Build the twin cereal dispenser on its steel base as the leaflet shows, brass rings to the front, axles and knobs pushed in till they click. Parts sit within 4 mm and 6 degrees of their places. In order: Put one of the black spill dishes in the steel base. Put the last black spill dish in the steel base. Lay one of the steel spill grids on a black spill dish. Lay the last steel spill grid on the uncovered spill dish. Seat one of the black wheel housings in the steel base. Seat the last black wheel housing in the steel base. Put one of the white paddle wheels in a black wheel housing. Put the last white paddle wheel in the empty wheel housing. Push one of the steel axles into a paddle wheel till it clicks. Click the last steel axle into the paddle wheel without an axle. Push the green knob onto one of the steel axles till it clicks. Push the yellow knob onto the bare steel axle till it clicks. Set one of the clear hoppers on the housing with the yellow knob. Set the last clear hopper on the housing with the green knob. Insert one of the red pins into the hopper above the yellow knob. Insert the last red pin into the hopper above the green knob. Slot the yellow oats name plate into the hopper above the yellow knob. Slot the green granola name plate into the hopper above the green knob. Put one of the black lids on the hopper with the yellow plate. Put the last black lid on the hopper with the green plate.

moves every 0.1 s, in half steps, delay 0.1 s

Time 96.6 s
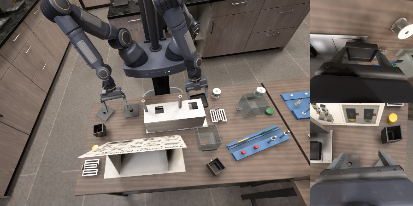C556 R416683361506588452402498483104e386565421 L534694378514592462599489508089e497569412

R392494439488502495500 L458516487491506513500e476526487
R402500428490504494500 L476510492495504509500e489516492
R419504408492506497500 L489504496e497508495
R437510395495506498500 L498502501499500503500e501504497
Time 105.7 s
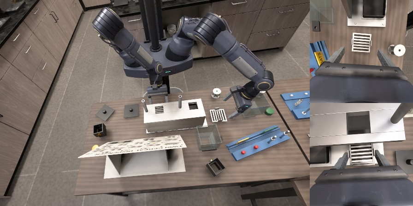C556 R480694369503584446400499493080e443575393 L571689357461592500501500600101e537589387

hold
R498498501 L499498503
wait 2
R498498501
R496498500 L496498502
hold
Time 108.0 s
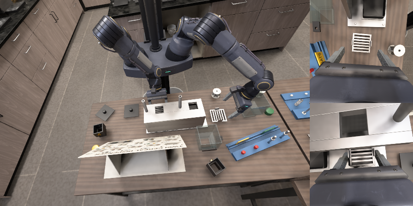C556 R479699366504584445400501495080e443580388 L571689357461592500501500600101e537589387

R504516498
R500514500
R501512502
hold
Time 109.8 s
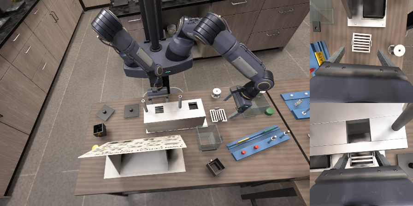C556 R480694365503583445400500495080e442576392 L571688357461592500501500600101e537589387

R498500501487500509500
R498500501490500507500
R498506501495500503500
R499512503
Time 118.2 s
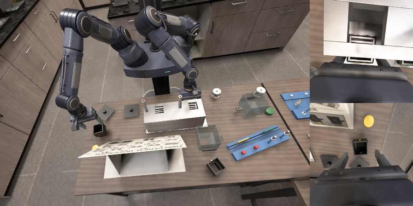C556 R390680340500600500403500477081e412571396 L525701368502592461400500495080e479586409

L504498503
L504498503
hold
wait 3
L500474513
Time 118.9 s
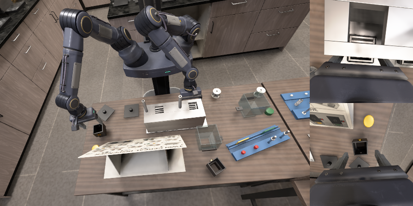C556 R390680340500600500403500477081e412571396 L525701368502592461400500495094e479586409

L500448527502502499500e517442539
L504438549513520498500e544418545
L509442563524540495497e558416545
L512434556528560484500e529434564
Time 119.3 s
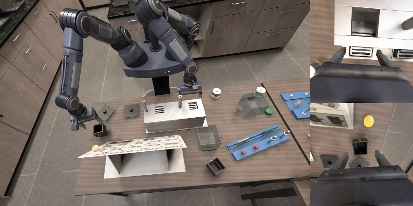C556 R389681340500600500403501477081e412571396 L525692375500594466400501504094e487571418

L513424536524572472500e483462578
L513418503519578466500e460486573
L514422469512578465500e464500549
L518434433509578469500
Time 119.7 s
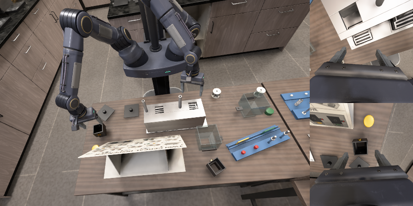C556 R389680340500600500403501477081e412572396 L527676379505598480417515553091e483566432

L519450408508574476496
L521462389508574480500
L519472386508570485500
L518478382505566488500
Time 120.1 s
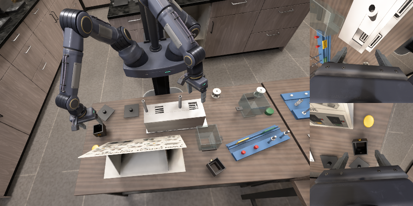C556 R390681340500600500403500477081e412572396 L530667362511598481453522586087e485567426

L519480379504564489496e545526424
L519484377504564489500
L519488375504564489500
L518494378501564488500
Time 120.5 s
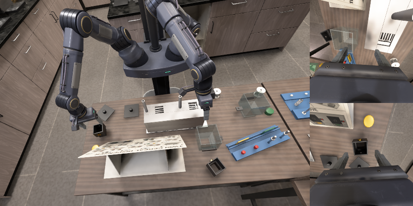C556 R390680340500600500403500477081e412572396 L534663337510598481500519598083e495572411

L518502378501566488500
L517512380502568486500
L517524385501570484500e555586422
L514544393500570482500
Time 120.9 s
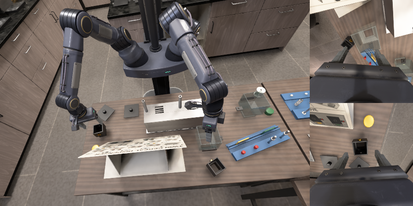C556 R390680340500600500403500477081e412571396 L538664312510597479546514588083e507582395

L512558407499566480500
L509562433499554480500
L506558457498542483500
L500544478497526490500
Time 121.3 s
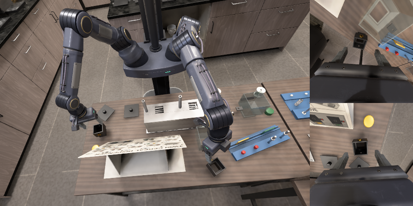C556 R390680340500600500403500477081e412571396 L541676291513596475584503555083e517605381

L500528491497514495500
L500512500
hold
hold
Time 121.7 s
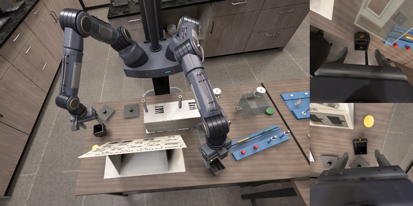C556 R390680340500600500403500477081e412571396 L541681289515595473589500546083e517608380

hold
hold
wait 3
L504518498
L506538495500498500500
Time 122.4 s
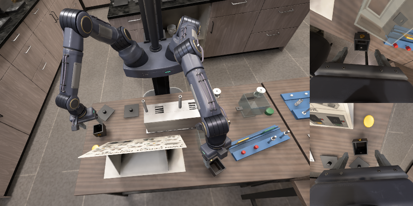C556 R390680340500600500403500477081e412571396 L540681289514595473589500547083e517608380

L509552491
L511552490500498500500
L509546491
L505538493
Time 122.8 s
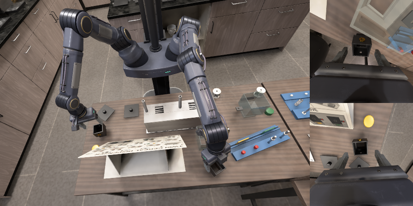C556 R390680340500600500403500477081e412571396 L542693286515595473588499548083e521619378

L504528494
L504518498498500501460
L503508501498500501460
L501502502500500500460
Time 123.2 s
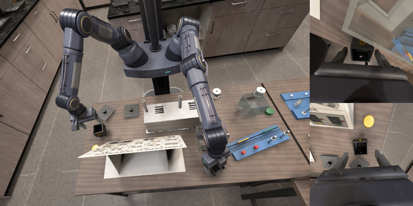C556 R390680340500600500403500477081e412571396 L543698285515595473588500548083e524624377

hold
hold
L502498504498500501460
L500498504498500501460
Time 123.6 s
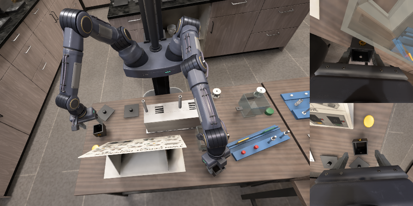C556 R390680340500600500403500477081e412571396 L543698285515595473588500548058e524625377

L500498504500500500490
L500498504500500500490
L502498504500500500490
hold
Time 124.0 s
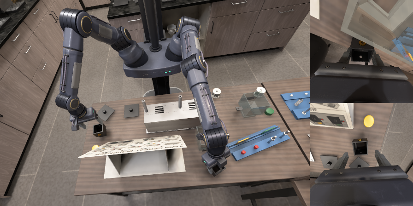C556 R390680340500600500403500477081e412571396 L543698285515595473588500548057e524625377

L502498504
hold
hold
L500472504
L499444507497502499500
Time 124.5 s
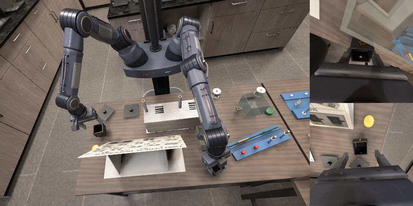C556 R390680340500600500403500477081e412571396 L543698285515595473588500548057e524625377

L491412513491506500500
L483396524487512500500e449382527
L477388531484518499500
L476388541481520498500
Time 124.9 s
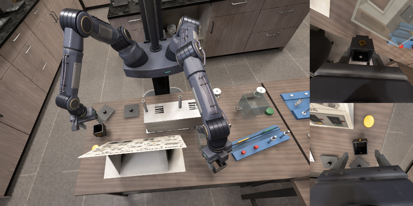C556 R390680340500600500403500477081e412571396 L541682287513594467590503544057e517607381

L476396554484522499500
L476404570487522497500
L481432592496518497500
L487458614504516496500e491414580
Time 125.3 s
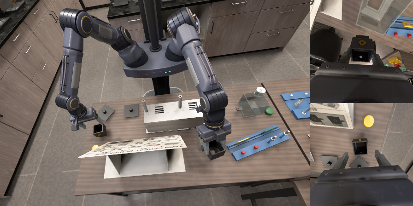C556 R390680340500600500403501477081e412571396 L536661297508589454596506529057e512580395

L491484622510512497500e493430577
L489494628508510498500
L485500628506508499500
L481504625504508500500
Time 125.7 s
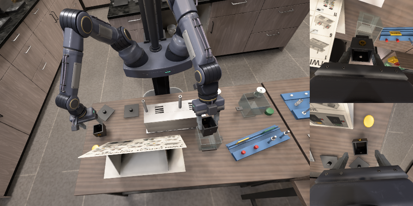C556 R390680340500600500403501477081e412571396 L533655321506590456598503519057e511563412

L479512620509510500500
L477520616513512498500
L482520594516512497500
L485518570516510497500
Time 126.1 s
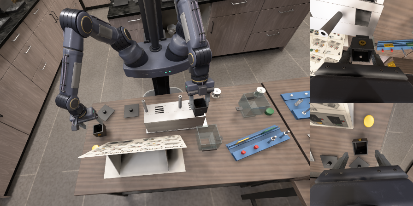C556 R390680340500600500403500477081e412572396 L528658348503592461599502510057e514553430

L490514547513506498500e492496511
L494508529509504500500e493498504
L499502516e496500500
hold
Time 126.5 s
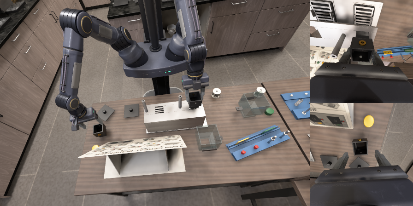C556 R390680340500600500403500477081e412571396 L525661356502595469600500506057e513552432

hold
hold
L502502504490500507500
L504504504483500515500
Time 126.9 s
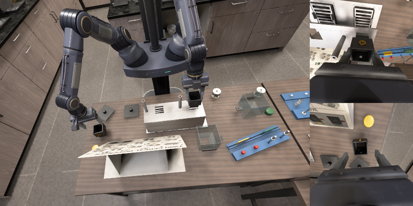C556 R390680340500600500403500477081e412571396 L525661357502595469600500506057e513552432

L507504505483500515500
L506500504487500511500
R501498502 L502506504
L503510505
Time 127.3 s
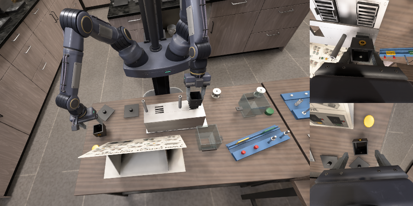C556 R390680340500600500403500477081e412571396 L526662358493591459599510505057e524550434

L504508509
L508504512502500499500
L502508504513500489500
L493514495522500480500
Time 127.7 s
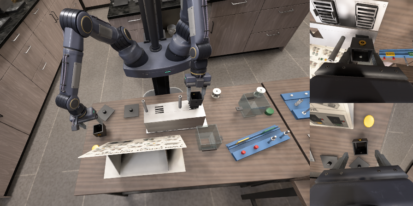C556 R390680340500600500403500477081e412571396 L527664359493591459599509505057e526550433

L493530495518500482500
L496540497
L500536500
L500522500
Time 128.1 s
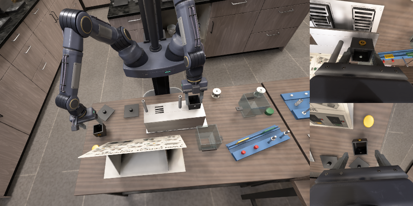C556 R390680340500600500403500477081e412571396 L526670357502595469600499506057e513554426

L499512503
hold
hold
R504520503 L501502502500500500515
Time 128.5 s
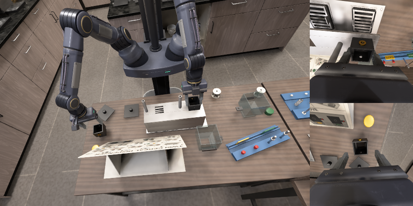C556 R390680340500600500403500477081e413571396 L526671357502595469600500506057e514555424

R504540504498502501500 L501500502
R504554504
R504552503
R502548504
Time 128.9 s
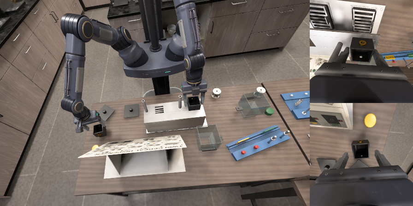C556 R390689341500600500402500478081e413575393 L526672357502595469600500506072e514555424

R502540504500502500500
R501528502
R501518502500500500460
R501510502500500500460
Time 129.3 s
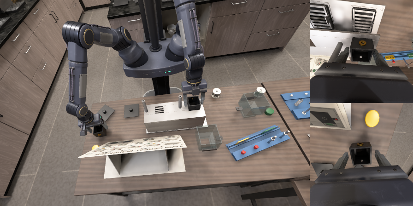C556 R390697341500600500402500479081e412580389 L525672357502595469600500506072e514555424

R501504502500500500460
hold
R501498502498500501460
R501498502498500501460
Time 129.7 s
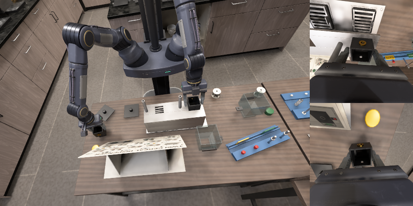C556 R390698341500600500402500479058e412580389 L526672357502595469600500506072e514555424

R501498502500500500490
R501498502500500500490
R501498502500500500490
hold
hold
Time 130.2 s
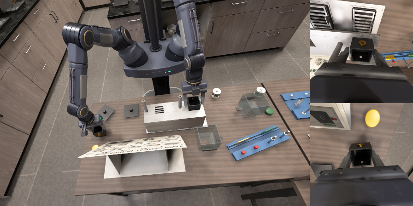C556 R390698341500600500402500479058e412581389 L526672357502595469600500506072e514555424

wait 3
R504470503500498500500e497484513 L501470511
R507440501500494500500e502468526 L503440521501498502500
R519410502502482499500e507454537 L520414532500494504500
R533394504505466497500 L543402537499488507500
